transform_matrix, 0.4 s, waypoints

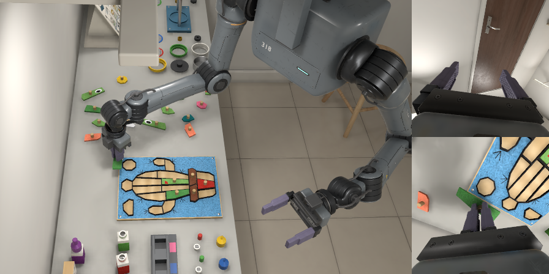R 439 -345 74, 0 0 -100, -3 100 0, 11. L 428 296 399, 97 -26 -3, 26 97 0, 94. Base. Camera 1075 578 1470, -50 -42 -75, -71 70 8
right matrix: -1.000 -0.029 -0.001 0.439 -0.029 1.000 0.004 -0.345 0.001 0.004 -1.000 0.074; gripper: 0.011
left matrix: -0.032 0.257 0.966 0.428 0.005 0.966 -0.257 0.296 -0.999 -0.004 -0.032 0.399; gripper: 0.094
base: 0.000 0.000 0.000

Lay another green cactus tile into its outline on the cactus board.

right matrix: -0.849 0.528 -0.002 0.396 0.528 0.849 0.000 -0.290 0.001 -0.001 -1.000 0.074; gripper: 0.000
left matrix: -0.032 0.257 0.966 0.428 0.005 0.966 -0.257 0.296 -0.999 -0.004 -0.032 0.398
